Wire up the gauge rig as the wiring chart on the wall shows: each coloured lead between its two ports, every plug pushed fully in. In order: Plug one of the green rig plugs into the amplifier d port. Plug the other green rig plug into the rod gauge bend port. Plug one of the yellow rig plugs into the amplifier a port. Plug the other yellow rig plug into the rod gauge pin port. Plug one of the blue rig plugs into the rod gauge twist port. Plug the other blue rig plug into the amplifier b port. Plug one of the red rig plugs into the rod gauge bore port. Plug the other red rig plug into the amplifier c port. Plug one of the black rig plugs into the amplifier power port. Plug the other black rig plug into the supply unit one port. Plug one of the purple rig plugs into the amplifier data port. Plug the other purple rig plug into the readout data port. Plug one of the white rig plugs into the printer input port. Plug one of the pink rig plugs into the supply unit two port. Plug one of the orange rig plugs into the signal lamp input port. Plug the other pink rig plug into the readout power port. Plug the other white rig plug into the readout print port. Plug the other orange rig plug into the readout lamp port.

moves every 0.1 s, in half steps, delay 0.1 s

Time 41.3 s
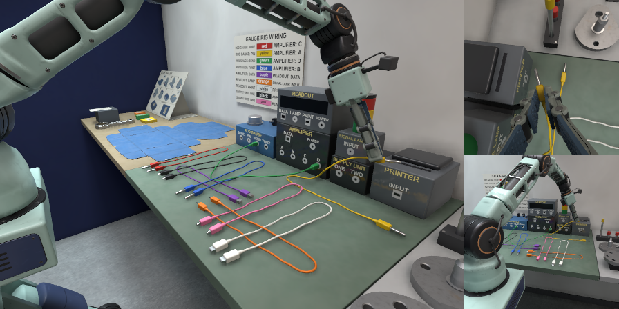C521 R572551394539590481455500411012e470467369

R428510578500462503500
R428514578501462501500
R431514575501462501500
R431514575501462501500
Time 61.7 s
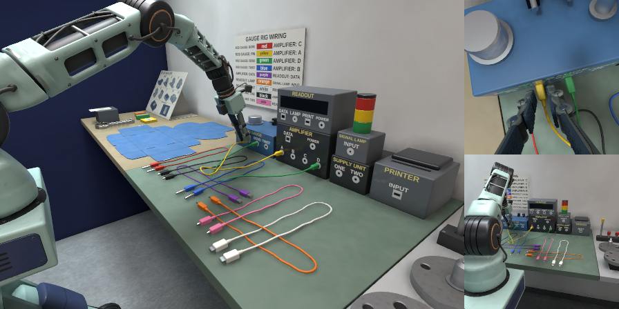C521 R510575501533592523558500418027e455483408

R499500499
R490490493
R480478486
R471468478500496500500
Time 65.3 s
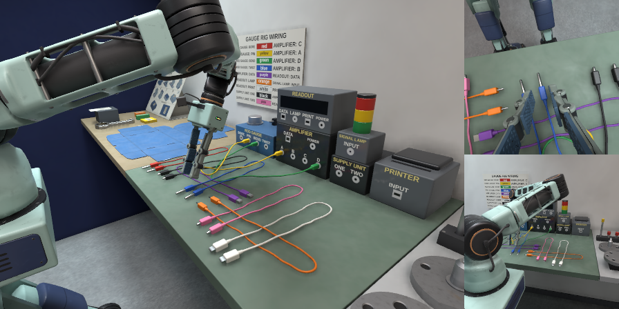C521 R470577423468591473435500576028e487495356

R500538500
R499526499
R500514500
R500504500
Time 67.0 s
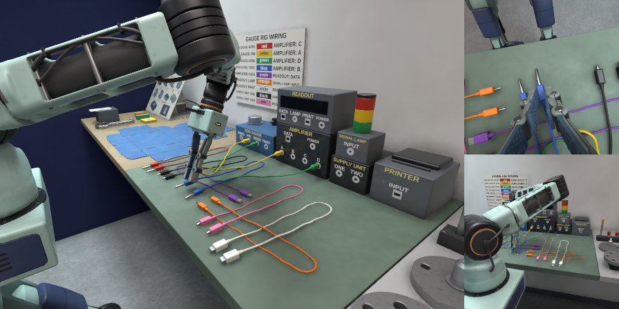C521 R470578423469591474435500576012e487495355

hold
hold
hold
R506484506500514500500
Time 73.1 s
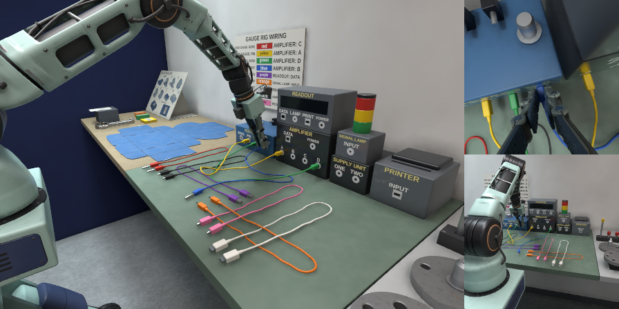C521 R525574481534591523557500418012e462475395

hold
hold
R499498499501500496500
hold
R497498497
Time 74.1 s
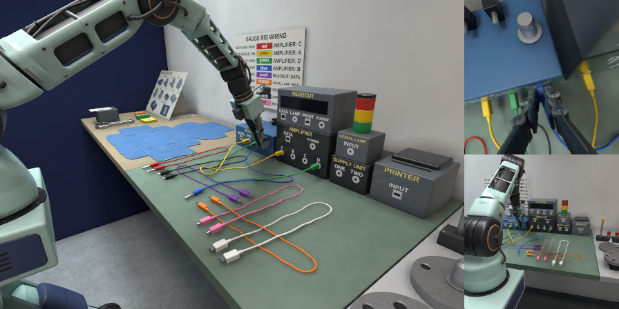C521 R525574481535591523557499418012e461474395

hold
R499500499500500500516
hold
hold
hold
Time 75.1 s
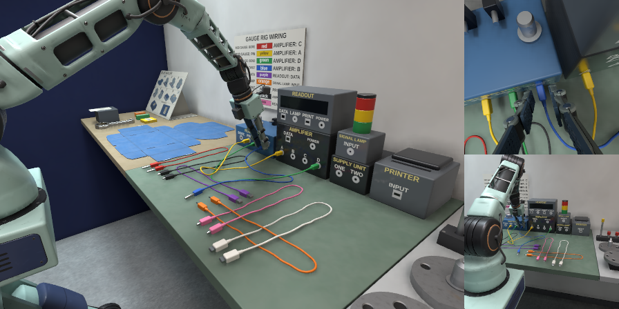C521 R523573480535591523557499418028e460472394

R471468478500502500500
R467468474500510500500
R461472465499526501500
R457478461499544501500
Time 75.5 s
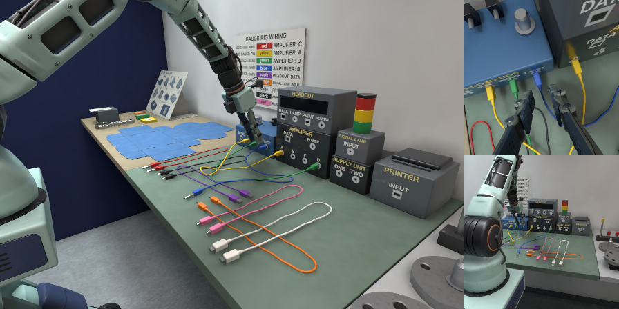C521 R516566474537591521549500413028e453462392

R457486456499562501500
R458492451497574500500
R458494449497580500500e457494531
R458492449497584500500
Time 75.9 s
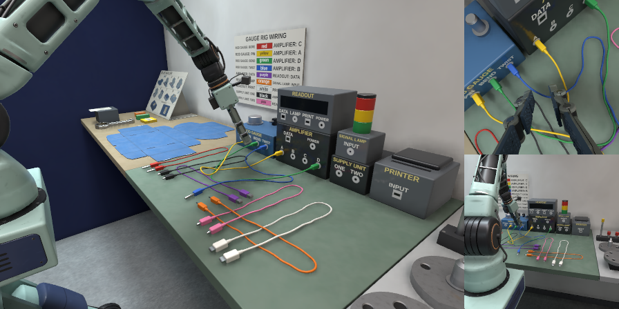C521 R507564464542591500499501400028e441457397

R462494447497584500500
R462494450497584500500
R461494449496584502500
R464494448496582502500
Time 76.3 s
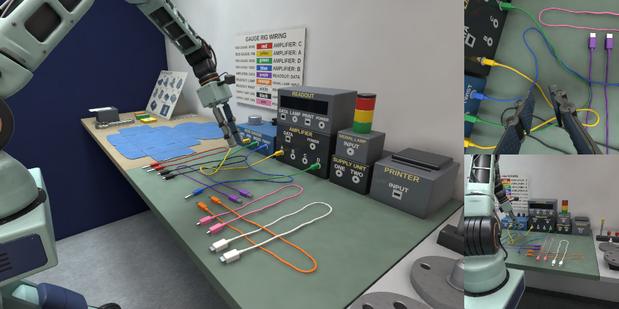C521 R498562453534591475441500420028e436459402

R465494447497582500500
R462494447499582501500
R463492446499582501500e514504497
R465494444497584500500e518500490
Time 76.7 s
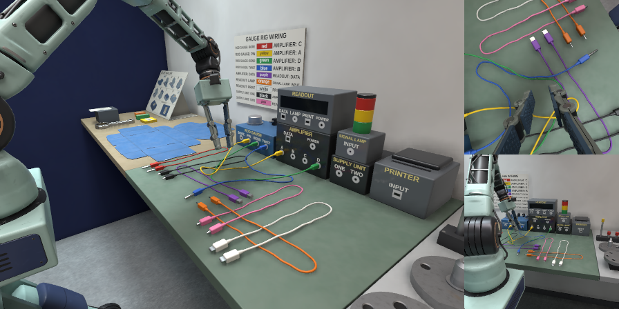C521 R491561443516591462408500461028e436460403

R466496443497584500500
R465502441499582501500
R463512440499580501500
R465524439499578501500
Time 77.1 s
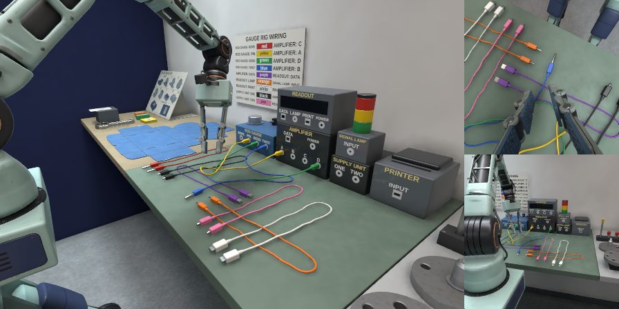C521 R482562428487591460405500530028e440458398

R466540443499568501500
R471544453499552501500e494496497
R480536469499532501500e485502513
R487524485499518499500e488504513
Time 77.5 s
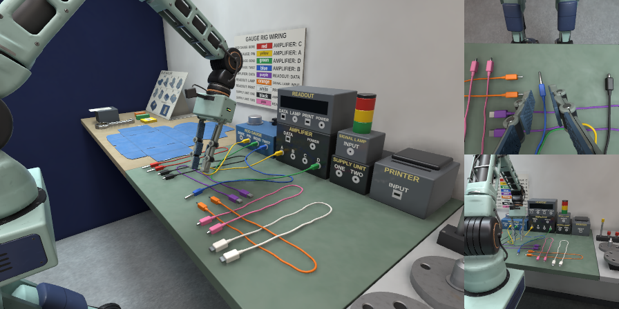C521 R476570418472590468424499565028e439456397

R496512493e494502506
Re499500501
hold
hold
R503512500e497508511
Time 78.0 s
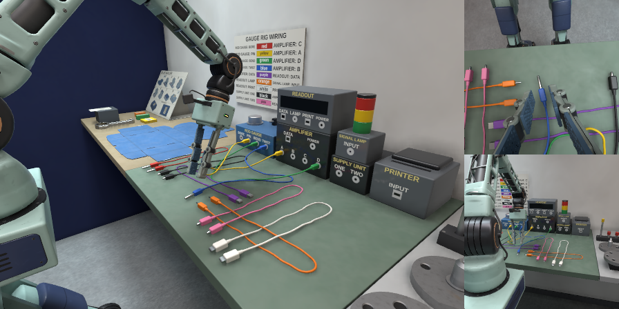C521 R475571417472591469426500567028e438456398

R504526498503500500500e493514521
R504540498e494522530
R504548498501500499500e496526530
R503542500e500522523
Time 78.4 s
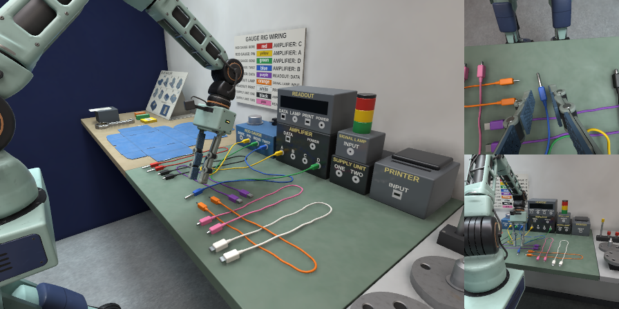C521 R476578417471591470426499567028e437461403

R500530500
R501514499
R500504500
hold
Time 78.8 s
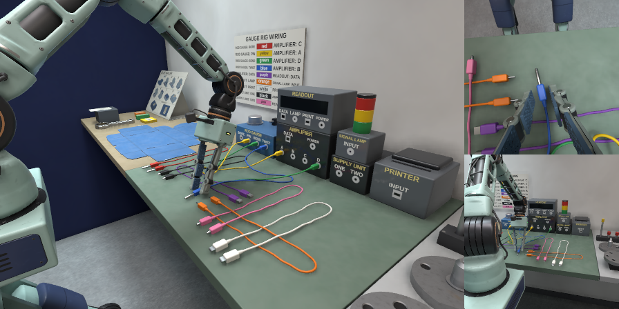C521 R477583417472591470426500567028e438463405

R500500500500500500472
hold
hold
hold
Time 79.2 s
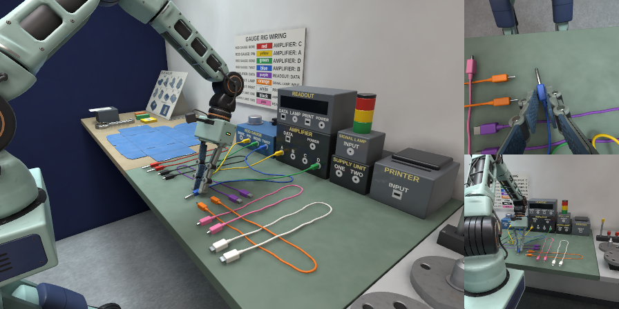C521 R477583417472591470426500567013e438463405

hold
hold
R500490500
R500476500
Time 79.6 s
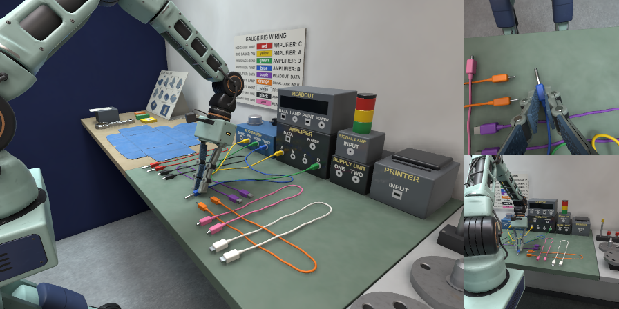C521 R477583417472591470426500567012e438463405

R500466500
R500464500
R500472500
hold
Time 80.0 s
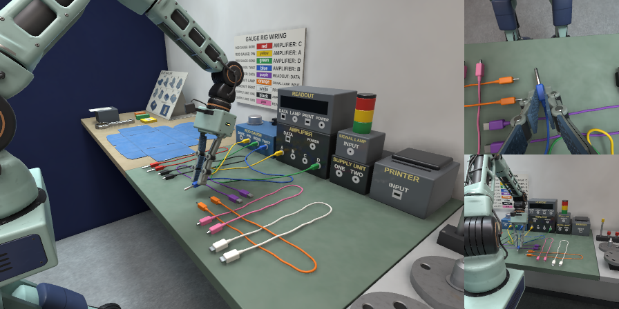C521 R477576417472591470426500567012e436459403

hold
hold
hold
R504486504500488500500
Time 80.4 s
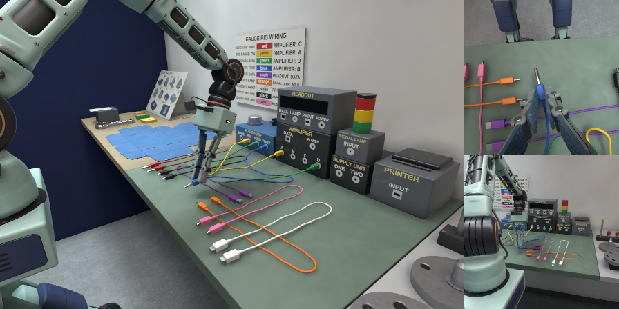C521 R477575417472591470426500567012e436459403

R511470508500474500500
R520458517500456500500
R530456521500442500500
R537460525500428500500
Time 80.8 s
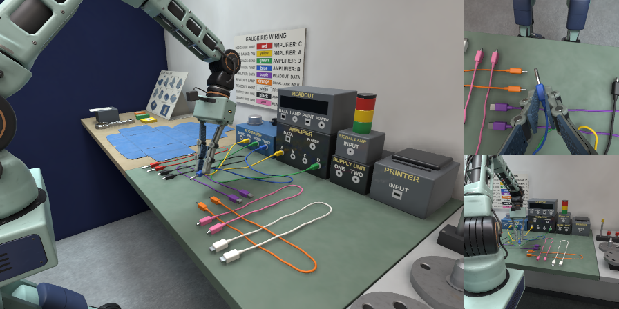C521 R481567420482591463409499542012e433457402

R543472527501422499500
R549486530501418499500
R552494530500418500500
R550498531501418499500
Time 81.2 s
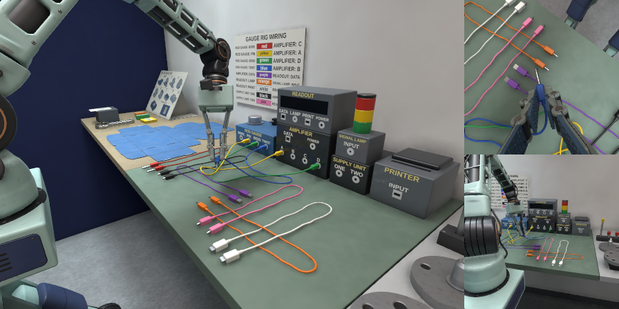C521 R490563425504591459401499490012e431457403

R552498530501418499500
R552498527501416499500
R554500527501418499500
R553498526503418500500
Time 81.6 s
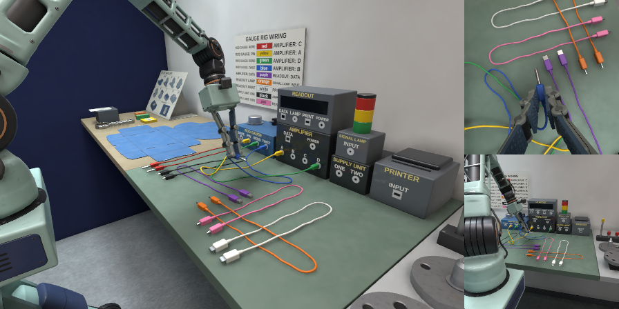C521 R503563433530591471430500428012e430453400

R553498526503418500500
R556498526503418500500
R556498526501418499500
R556498526501418499500
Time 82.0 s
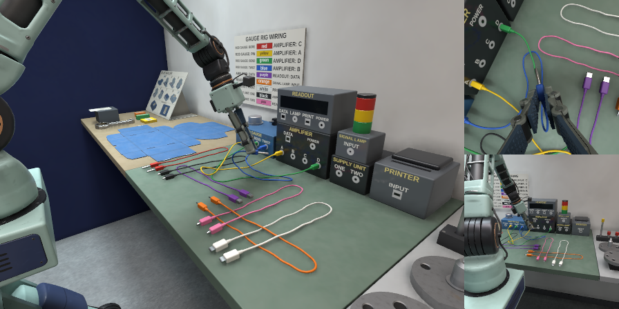C521 R515562438541591494485500401012e434450392

R556500526501418501500
R560512527501422501500
R561526528503430500500e591530446
R551540524503448500500e584540461
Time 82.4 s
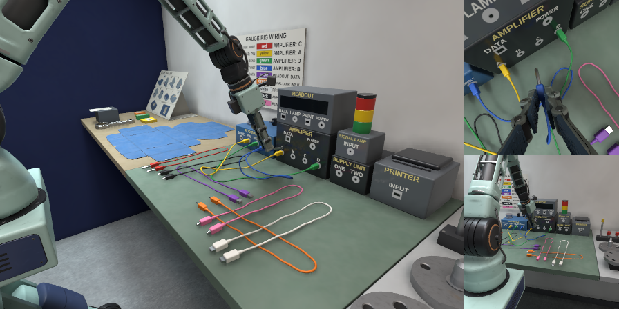C521 R527565444538591516542499409012e449453381

R540546519503466500500
R526542516503482500500
R517532511501490501500
R507518504500496500500
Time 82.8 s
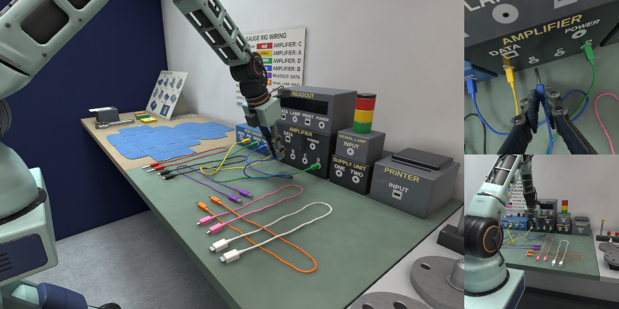C521 R534574448534591524558500418012e460461379

hold
hold
hold
hold
R503500503
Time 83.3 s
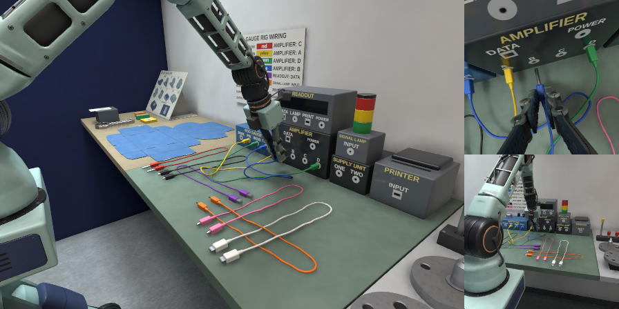C521 R534575448534591524558500418012e460461379

R507502504
R509502505501498501500
R509502505
R509500505
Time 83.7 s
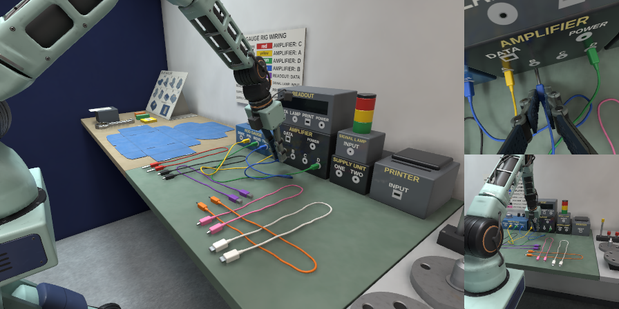C521 R535575449534591525558500419012e462463379

R509500505
R510500507
R510500507
R509502508
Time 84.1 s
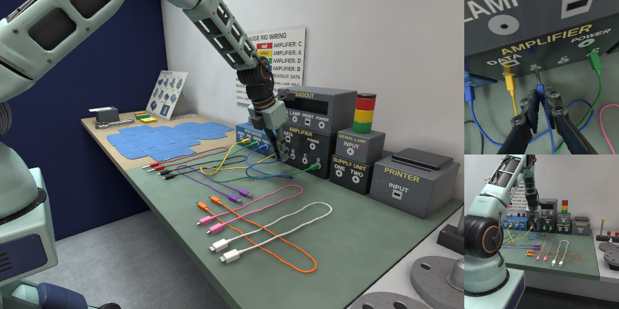C521 R537575450533591524558500419012e463464380

R510500507
R510500507
R510500507
R511500508
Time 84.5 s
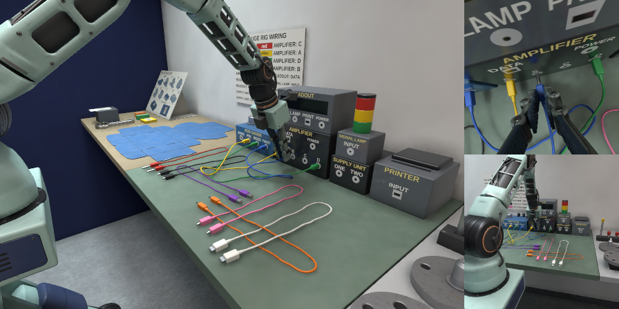C521 R539575451533591524558500419012e464466381

R511500508
R511500508
R513500510
R514500511
